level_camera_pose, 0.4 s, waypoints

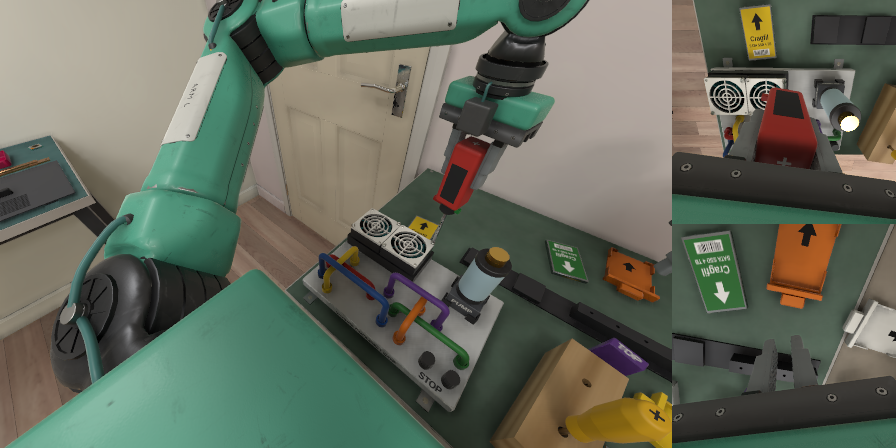R 579 358 241, 0 100 0, 94 0 -34, 16. L 198 220 328, 0 100 0, 61 1 -79, 42. Base. Camera 472, 0 71 70, 100 0 0
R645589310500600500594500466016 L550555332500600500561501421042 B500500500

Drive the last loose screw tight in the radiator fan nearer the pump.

R645590310 L550556332500600500561500421022
